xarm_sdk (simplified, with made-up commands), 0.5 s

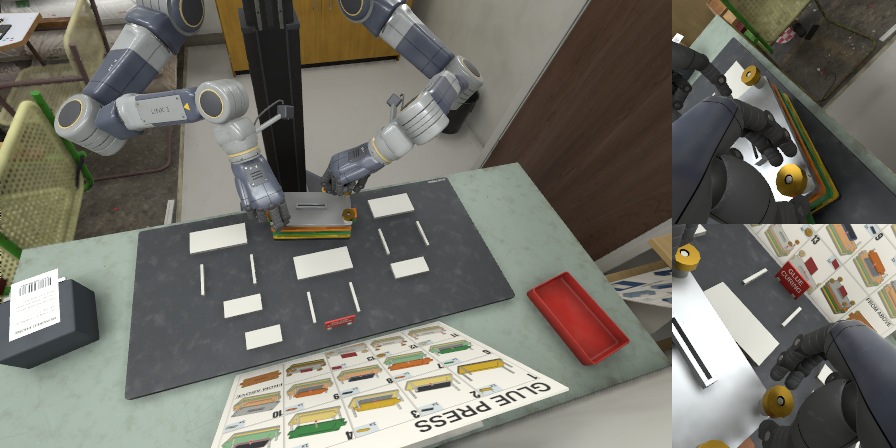R 488 -87 107, 0 0 -100, 96 27 0, 35, tips 15 22 124, 24 71 126, 6 72 125, -10 40 66, -21 40 59. L 451 81 108, 0 -1 -100, 24 97 0, 34, tips 15 -22 124, 24 -71 125, 6 -71 125, -10 -40 66, -22 -39 60. Base. Camera 870 -79 654, -51 18 -84, 25 97 5
right.set_servo_cartesian([488.5, -86.6, 107.4, 179.8, -0.2, 105.9])
right.set_gripper_position(308)
right.move_thumb(14.8, 21.8, 124.0)
right.move_index(24.1, 71.3, 125.7)
right.move_middle(6.5, 71.8, 124.8)
right.move_ring(-9.9, 40.3, 66.1)
right.move_little(-21.2, 39.5, 59.3)
left.set_servo_cartesian([451.4, 81.2, 107.8, -179.7, 0.2, 166.0])
left.set_gripper_position(303)
left.move_thumb(15.1, -22.0, 124.1)
left.move_index(23.8, -71.3, 125.5)
left.move_middle(6.1, -71.2, 125.3)
left.move_ring(-10.2, -40.4, 66.0)
left.move_little(-21.6, -39.3, 59.8)
base.move(0.0, 0.0, 0.0)

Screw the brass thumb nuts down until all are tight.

right.set_servo_cartesian([487.7, -86.5, 108.7, 179.7, 0.0, 151.5])
right.move_thumb(14.9, 21.9, 124.0)
right.move_middle(6.4, 72.2, 124.7)
right.move_ring(-9.9, 40.4, 65.6)
right.move_little(-20.9, 39.6, 59.3)
left.set_servo_cartesian([452.3, 81.9, 108.2, -179.7, 0.2, 211.7])
left.set_gripper_position(305)
left.move_thumb(15.0, -22.2, 124.1)
left.move_index(23.6, -70.7, 125.6)
left.move_middle(5.4, -71.2, 125.2)
left.move_ring(-10.2, -40.3, 65.7)
left.move_little(-21.3, -39.3, 59.9)
